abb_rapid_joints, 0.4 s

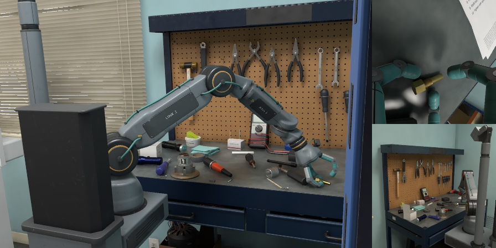R joints 49 54 76 -57 33 129, 460 -603 12, 3 -58 -81, -84 -45 29, 44, tips 0 -30 133, 26 15 133, -26 15 133. Torso joints 533. Camera -842 -600 498, 91 37 -21, 37 -93 -5
MoveAbsJ [49.3,54.2,76.4,-57.4,33.1,128.9], vmax, fine, tool0;
g_MoveTo 44.5;
Set_thumb [0.0,-30.3,132.5];
Set_index [25.9,15.0,132.8];
Set_middle [-26.5,15.1,132.8];
Set_torso [532.7];

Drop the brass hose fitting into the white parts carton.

MoveAbsJ [49.2,54.4,76.4,-58.0,33.2,129.6], vmax, fine, tool0;
g_MoveTo 18.4;
Set_thumb [0.0,-16.2,132.7];
Set_index [13.7,8.2,133.0];
Set_middle [-14.1,8.4,132.9];
